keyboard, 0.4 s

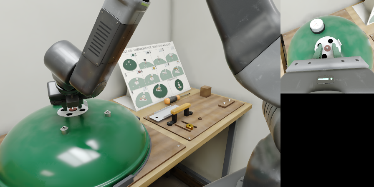R -220 261 586, -25 75 62, 93 0 38, 32. Camera 410, -1 36 93, 100 2 0

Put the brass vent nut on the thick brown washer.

> d1 r13 w1 z2
